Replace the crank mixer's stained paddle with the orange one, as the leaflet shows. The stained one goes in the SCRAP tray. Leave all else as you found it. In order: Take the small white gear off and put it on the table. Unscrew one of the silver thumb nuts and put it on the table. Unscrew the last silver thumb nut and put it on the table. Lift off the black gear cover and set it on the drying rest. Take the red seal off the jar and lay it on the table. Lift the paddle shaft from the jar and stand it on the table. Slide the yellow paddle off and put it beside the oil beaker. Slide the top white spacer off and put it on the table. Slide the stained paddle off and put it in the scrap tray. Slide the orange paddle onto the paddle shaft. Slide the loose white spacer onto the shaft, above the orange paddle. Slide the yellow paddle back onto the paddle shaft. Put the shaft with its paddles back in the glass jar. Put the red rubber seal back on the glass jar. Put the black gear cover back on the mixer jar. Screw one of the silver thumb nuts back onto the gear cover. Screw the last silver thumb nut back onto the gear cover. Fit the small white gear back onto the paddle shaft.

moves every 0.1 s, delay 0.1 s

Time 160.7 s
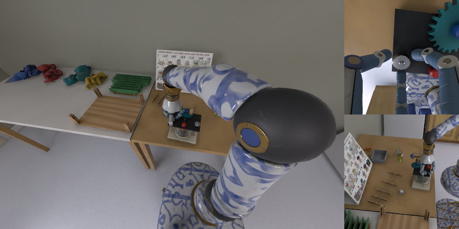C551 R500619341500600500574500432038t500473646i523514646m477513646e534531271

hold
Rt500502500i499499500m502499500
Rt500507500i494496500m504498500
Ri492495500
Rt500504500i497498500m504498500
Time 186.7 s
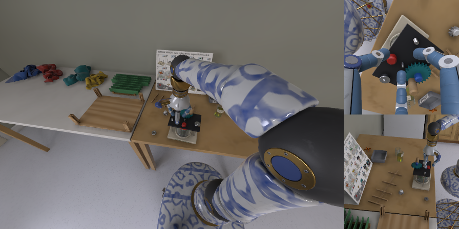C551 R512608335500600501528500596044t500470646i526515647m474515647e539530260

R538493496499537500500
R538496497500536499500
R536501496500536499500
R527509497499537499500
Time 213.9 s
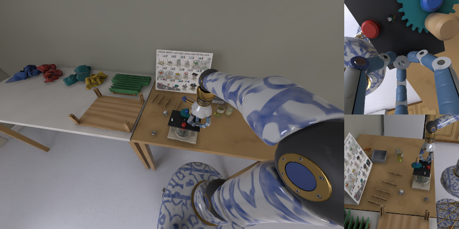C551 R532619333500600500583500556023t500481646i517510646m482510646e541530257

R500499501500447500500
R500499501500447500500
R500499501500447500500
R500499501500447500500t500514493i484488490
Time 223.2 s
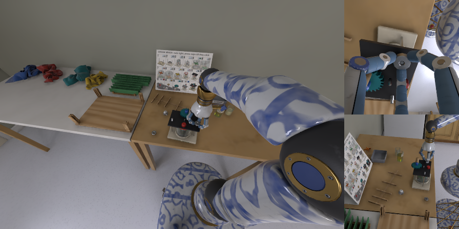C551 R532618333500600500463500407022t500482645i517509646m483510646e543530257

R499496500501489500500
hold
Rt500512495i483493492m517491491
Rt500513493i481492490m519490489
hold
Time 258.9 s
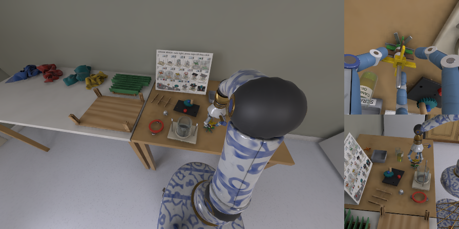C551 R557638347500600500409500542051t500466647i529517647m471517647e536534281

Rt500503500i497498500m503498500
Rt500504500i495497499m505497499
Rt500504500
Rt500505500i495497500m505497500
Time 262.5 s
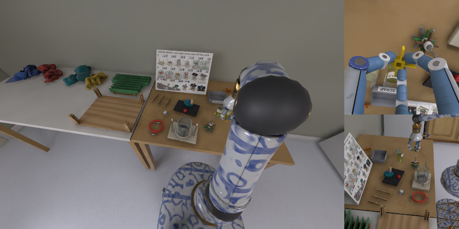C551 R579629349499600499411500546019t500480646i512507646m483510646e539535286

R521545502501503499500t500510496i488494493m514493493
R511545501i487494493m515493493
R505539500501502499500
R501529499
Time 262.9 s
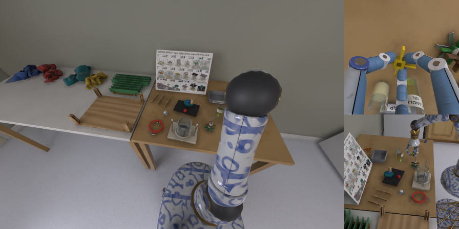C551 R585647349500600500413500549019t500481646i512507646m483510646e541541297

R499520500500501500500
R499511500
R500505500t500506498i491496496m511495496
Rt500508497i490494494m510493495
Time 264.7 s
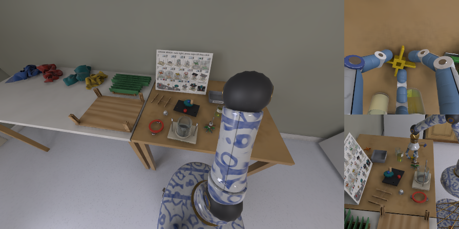C551 R585652349500600500413500550042t500469646i524514646m475515646e541542300

R500496500t500502501i499500501m501499501
R499486499t500506501i497498501m503498501e496496493
R495475495500501500500t500510500i491495500m508495500e493490483
R486469486500503500500t500504499i495497499m506497499
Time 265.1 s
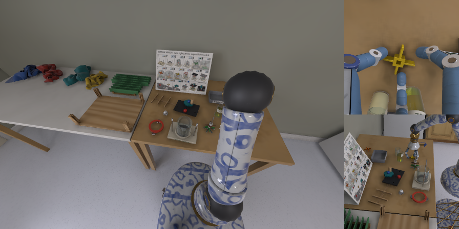C551 R585648349500600500413500550047t500469647i528516647m472516647e540540296

R477466481500505500500t500502500i499499500m502499500
R469464482500506500500t500501500i499499500m501499500
R465464490499506500500t500506499i494497498m506497498
R463465500499506500500t500501500i499500500m501499500
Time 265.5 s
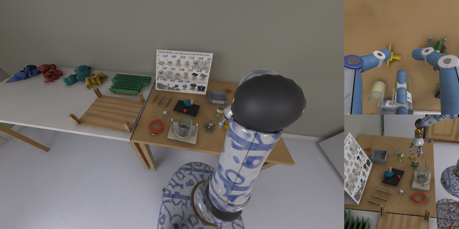C551 R574634342500600501417500556039t500473647i524514646m476514646e539532277

R464468510499506501500t500504498i494497498m506497498
R469473517499505501500t500499500i501501501m498501501
R477481517499504501500t500499501
R488491509
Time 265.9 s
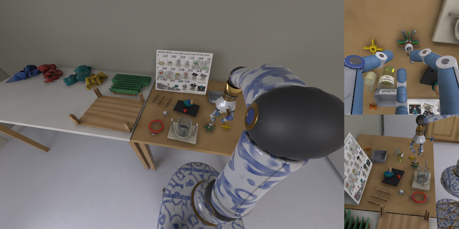C551 R560621347500600500422500563032t500476645i521512646m480512646e538532273

hold
hold
hold
R500511500t500501499m501500500
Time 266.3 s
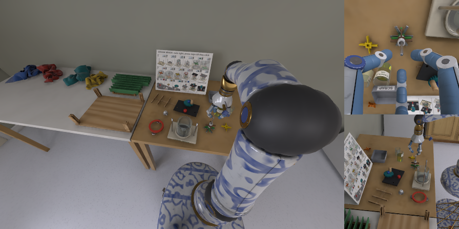C551 R559620348500600500423500564035t500474647i522513646m478513646e538532274

R500524499t500505499i496497499m504498499
R500533499t500503500i499499500m501499500
R500535500t500502499i498498499m502498499
R501530500t500505498i493496497m507496497
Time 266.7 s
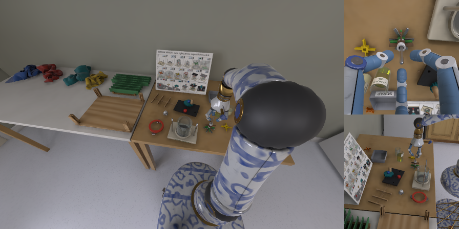C551 R558630348500600500423500564030t500477646i520512646m480512646e535533279

R500523500t500501500i499500500m501500500
R500516499t500504499i496498499m504498499
R500511500t500506498i493496497m507496497
R500506500t500498501i502501502m498501502
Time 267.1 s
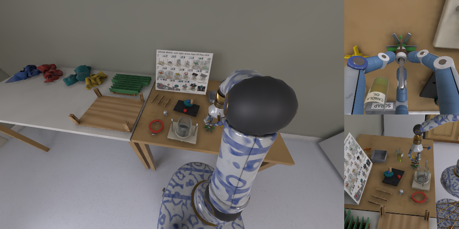C551 R559640348500600500423500564023t500481645i517510645m483510645e534535283

hold
Rt500494502i506504503m494503503
Rt500501501i500500501m500500501
Rt500504500i496498500m504498500
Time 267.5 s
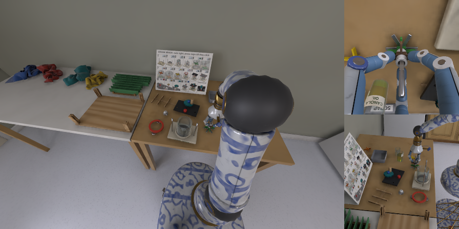C551 R559641348500600500423500564028t500478646i519511647m481511647e534535284

hold
Rt500505500i495497500m505497500
Rt500504500i496497500m505497500
Rt500504500i496497500
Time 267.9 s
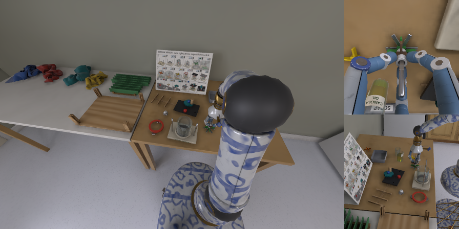C551 R559641348500600500423500564018t500483646i514509647m485509647e534535283

Rt500502499i497498498m503498498
Rt500506497i491495495m508495495
Rt500510495i487492492m513492492
Rt500510495i486492492m514492492
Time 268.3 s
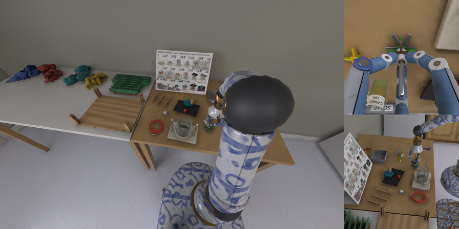C551 R558641348500600500423500564015t500484646i513508647m487508646e534535283

Rm513493493
Ri487493493
hold
hold
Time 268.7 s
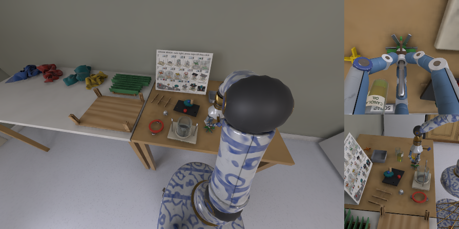C551 R559641348500600500423500564014t500485646i513508646m487507646e534535284

R500492500
R500482500
R500471500
R500464500
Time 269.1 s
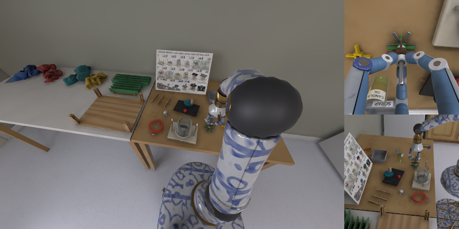C551 R558634348500600500423500564014t500485646i513508646m487508646e536533279

R501462500
R500466500
R500479500
Ri488492492
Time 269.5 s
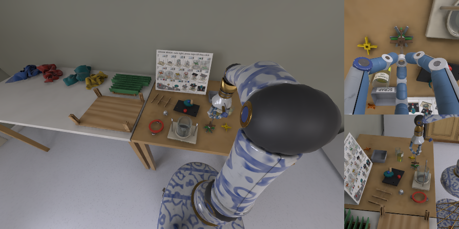C551 R559620348500600500423500564014t500485646i512508646m487508646e538532273

hold
hold
R501502513500504500500e490504515
R502505527500507500500e483510531
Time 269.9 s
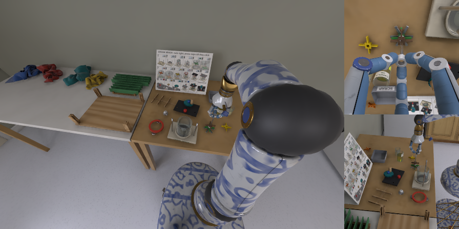C551 R559620350500600500424500565014t500485646i512508646m487508646e537532276

R503515537500508500500
R504524538500508500500
R504531536501508500500
R503536532501507500500
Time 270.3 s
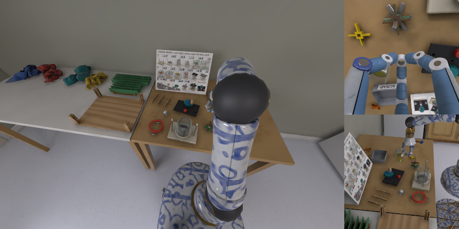C551 R560629365500600499433501574014t500485646i512508646m487508646e530540295

R503541524501507500500t500510495i489492494
R502543516501508500500
R501537508501507500500
R500529503501505500500
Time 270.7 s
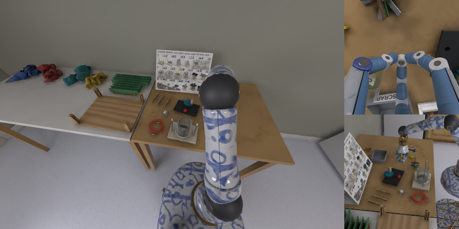C551 R561646373500600499441501580014t500485646i513507646m487508646e529549307

R501520500
R500513500e496504505
R500507500
hold
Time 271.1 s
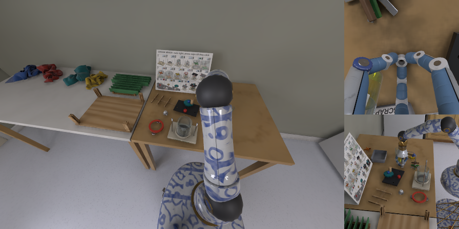C551 R561652373500600500442500582014t500485646i513507646m487508646e528551310

hold
R500501500
R500500500t500507496i491494495m509494495
Rt500503499i497498499m503498499
Rt500499500i501500500m499500500
Rt500499500i501501500m499501500
Rt500498500i502501500m498501500
Rt500498500i502501500m498501500
Rt500494500i506503500m494504500
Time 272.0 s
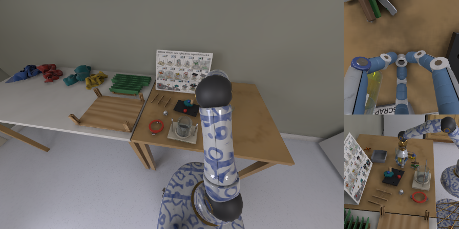C551 R561652373500600500442500582018t500483646i515508646m486508646e528551310

Rt500490500i509505500m491505500
Rt500489500i510506500m490506500
Rt500491500i508505500m492505500
R500498500t500492500i507505500m492504500
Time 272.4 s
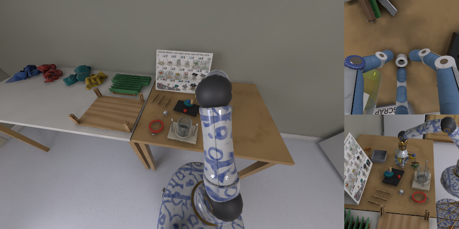C551 R561652373500600500442500582037t500473646i523513646m477513646e528551310

R500490499500499500500t500490500i511507500m489506500
R500480498500497500500t500494501i507504501m493504501
R498471489500492500500t500498501i503501501m497501501
R497466479500486500500i499499500m501499500
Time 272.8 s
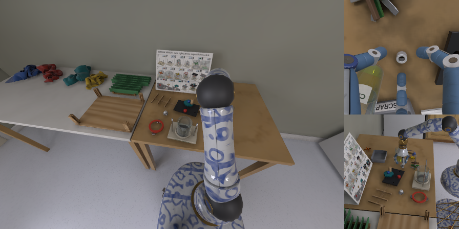C551 R561646372500600500440500580058t500463646i532519646m468519646e529547305

R496464471500483500500t500502500i498499500m502499500
R496465467500482500500t500501500
R495466465499482500500
R495467465499482500500
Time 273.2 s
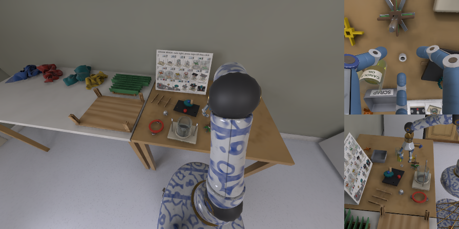C551 R559631360500600501422499562055t500465647i531518647m469518647e533536287

R496470468499482500500
R496475474499483499500
R498486485499490499500
R499495495499496500500
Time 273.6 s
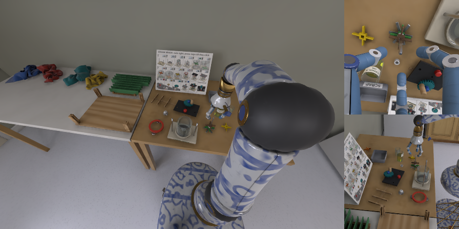C551 R558621348500600501410500543054t500465647i531518647m470518647e538532273

hold
hold
R500513499t500501500i499500500m501500500
R500528499i499499500
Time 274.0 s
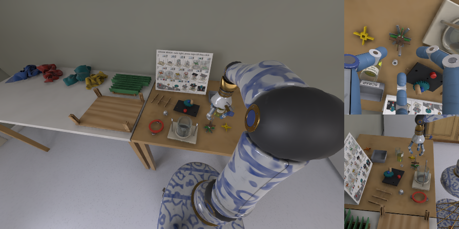C551 R558620347500600501408500540054t500465647i531518647m470518647e539531273

R500538500500501500500
R500540501
R500536500e490507519
R500528499
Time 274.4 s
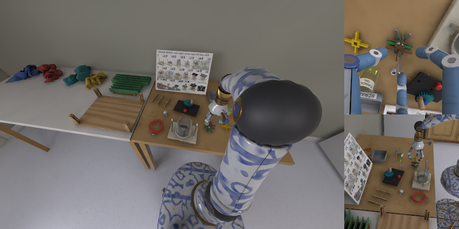C551 R558636347500600500409500541052t500466647i530517647m470518647e535534281

R500519499
R501512500
R500506500
hold
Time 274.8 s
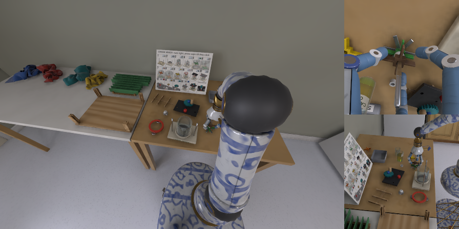C551 R558644347500600500409500541052t500466647i530517647m470518647e534535284

R500500500
Rt500503500i498499500m502498500
Rt500505500i496498500m504497500
Rt500505500i496498500
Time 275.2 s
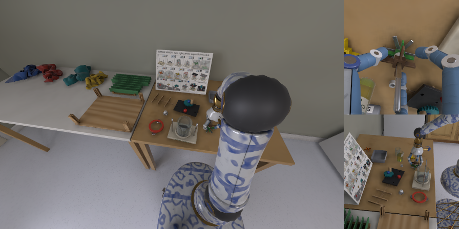C551 R558644347500600500409500541048t500468647i528516647m472516647e534535284

Rt500505500i496498500m504498500
Rt500505500i496498500m504498500
Rt500505500i496498500m504498500
Rt500505500i496498500m504498500
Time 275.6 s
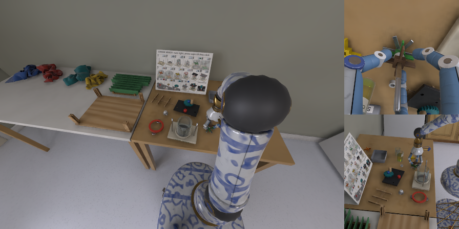C551 R557644347500600500409500541037t500475647i524514647m476514647e534535284

Rt500505500i496498500m504498500
Rt500505500i496498500m504498500
Rt500505500i496498500m504497500
Rt500505500i496497500m504497500
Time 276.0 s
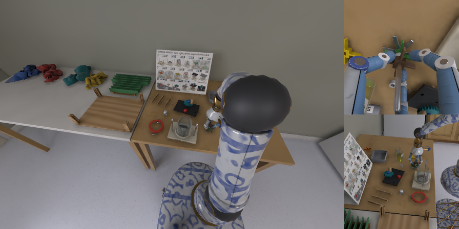C551 R558644347500600500409500541027t500480647i519511647m480512647e534535284

Rt500501500i496497500m500499500
Ri496497500
Ri496498500
Ri495498500
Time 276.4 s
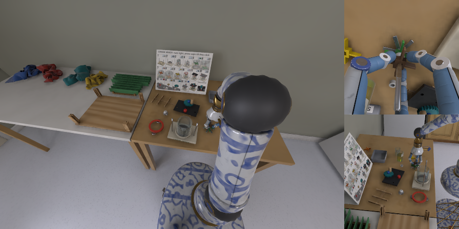C551 R558644347500600500409500541024t500480647i515508647m480512647e534535284

R500499500i495498500
R500494500i495497500
R500487500t500503499i498499499m503498499
R500478500t500508497i493496496m509495496
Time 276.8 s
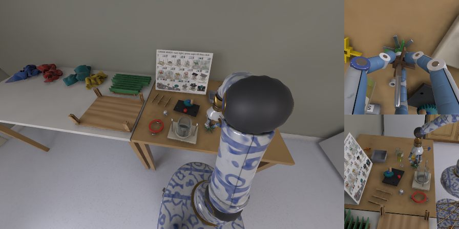C551 R557641347500600501409500541021t500480647i512507648m480511647e534534282

R500472500t500512495i489493492m514493493
R500467500t500512494i487492491m516492492
R500466500t500511495i487493492m515492493
R500468500i488496494m514491493
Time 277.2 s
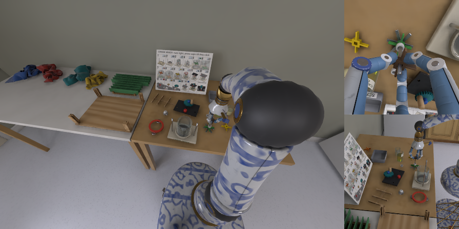C551 R557628347500600501409500541016t500484646i510504645m482512646e537532275

R500473500t500509496m513490493
R500484500m512490494
R500494500
R500499500t500508497i491498496m511492495
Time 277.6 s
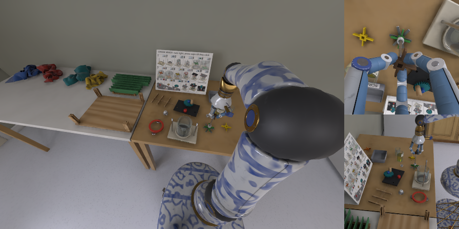C551 R557620347500600500409500541017t500484646i510505645m481511646e539531272

Rt500506498i493499497m509493496
Ri492499497
R500497500t500506497m511492495e498497502
R500492500e498492501
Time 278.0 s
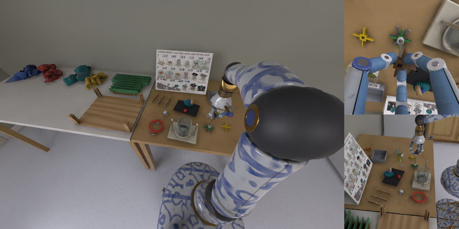C551 R558620347500600500409500541018t500483646i510505646m481511647e539531272

R500486500e499486501
R500481500e500481501
R500476500e501478500
R500472500e501478498
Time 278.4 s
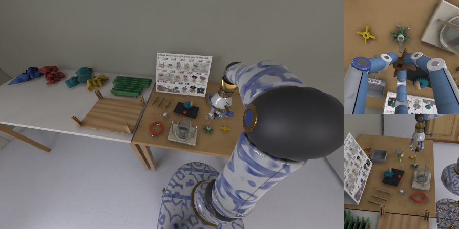C551 R558620347500600500409500541017t500483646i510505646m481511647e539531272

R500475500e501479499
R500479500i492500496e500479500
R500480500e500479501
R500479500e500479501
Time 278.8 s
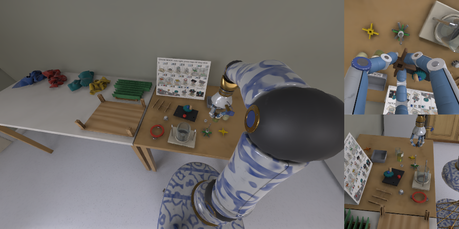C551 R557619347500600500409500541017t500483646i510506645m481511647e539531271

R500478500e500479500
R500480500e500479501
R500480500e500479501
R500479500e500479501
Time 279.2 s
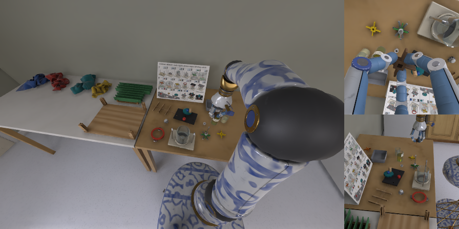C551 R557619347500600500409500541017t500484646i510506645m481511647e539531272

R500479500i492500498m512492494e500479500
R500478500e500479500
R500478500e500479500
R500479500e500479500
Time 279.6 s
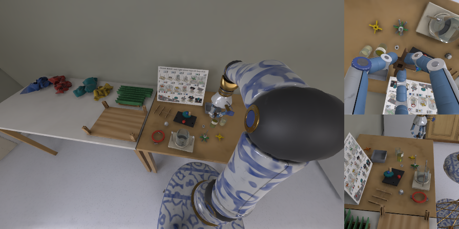C551 R557618347500600500409500541018t500484646i510506646m481511647e539531271

R500479499e500479500
R500480500e500479501
R500482500e499479502
R500487500e499482503
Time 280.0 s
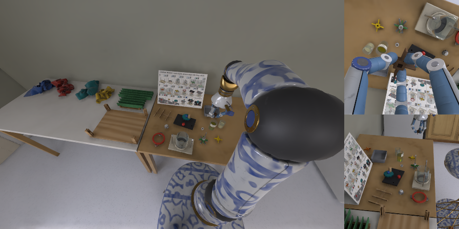C551 R557619347500600500409500541018t500484646i510506646m481511647e539531272

R500493500e499490502
Re500497501
hold
Rt499505498i492501497
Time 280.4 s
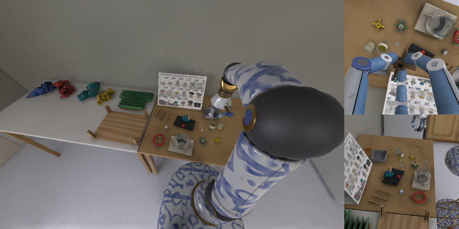C551 R557620347500600500409500541018t500484646i510506646m481511647e538531272

hold
hold
B503498500
B510494500
B519490500
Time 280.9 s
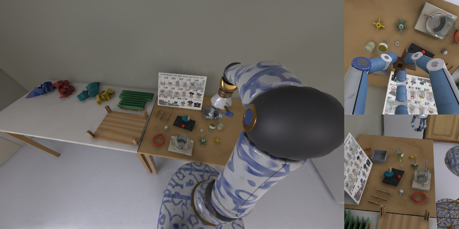C550 R558620347500600501409500541018t500483646i510506646m481511647e539531273

B527485500
B534481500
B538478500
B540477500
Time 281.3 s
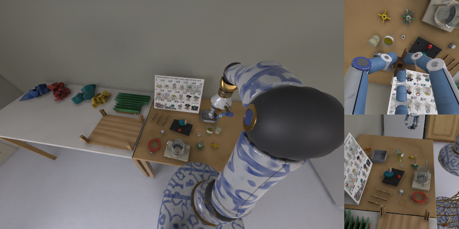C551 R557620347500600500409500541018t500483646i510506646m481511647e538531272

R500500500 B539478500
B535480500
B529483500
B521488500
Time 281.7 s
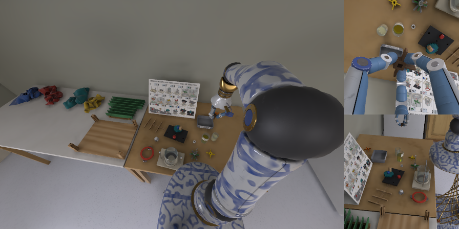C551 R557621347500600500409500541018t500483646i510506646m481511647e538531272

B512493500
hold
hold
hold
